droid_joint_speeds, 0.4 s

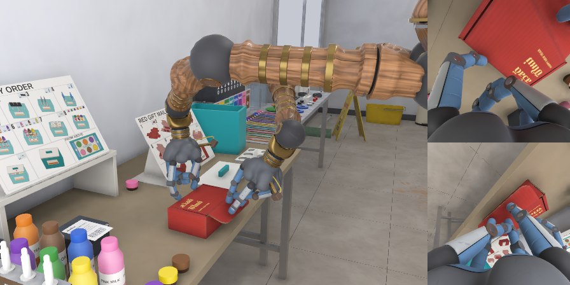R joints 15 87 -115 123 45 -85 120, 562 49 844, 51 -2 -86, 86 -4 51, 0, tips 0 28 159, 32 7 190, -1 36 190, -30 5 190. L joints 14 96 -119 72 109 -68 49, 761 41 852, -9 1 -100, -99 5 9, 0, tips 0 -35 115, 48 0 178, 0 7 139, -47 0 179. Torso joints 301. Base. Camera 160 1099 1377, 41 -87 -29, -90 -43 0

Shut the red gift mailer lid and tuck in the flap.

[-0.27, -0.13, -0.40, -0.01, -0.74, -0.44, 0.46, 1.00, 0.000, 0.000, 0.000, 0.001, -0.003, 0.000, 0.000, 0.000, 0.000, -0.002, -0.002, -0.001, 0.00, 0.00, 0.00, 0.00, 0.00, 0.00, 0.00, 1.00, 0.000, 0.000, 0.000, -0.001, 0.002, 0.001, 0.000, 0.000, 0.000, 0.000, 0.001, 0.003, -0.002, 0.000, 0.000, 0.000]
